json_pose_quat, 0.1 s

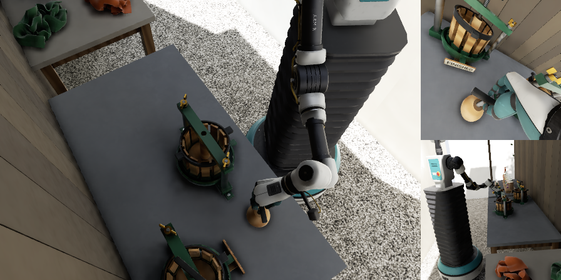R 539 -314 105, 0 -7 -100, 12 -99 7, 11, tips 15 29 125, 15 65 126, 6 44 75, -10 41 66, -22 39 60. Base. Camera 846 -474 1104, -48 0 -87, 2 100 -1
{"arm": {"position": [0.539, -0.314, 0.105], "rotation": [0.037, 0.998, 0.058, 0.000], "gripper": 0.011, "thumb": [0.015, 0.029, 0.125], "index": [0.015, 0.065, 0.126], "middle": [0.006, 0.044, 0.075], "ring": [-0.010, 0.041, 0.066], "little": [-0.022, 0.039, 0.060]}, "base": [0.000, 0.000, 0.000]}

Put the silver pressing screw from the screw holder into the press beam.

{"arm": {"gripper": 0.004, "thumb": [0.015, 0.034, 0.125], "index": [0.016, 0.060, 0.125], "little": [-0.021, 0.039, 0.059]}}
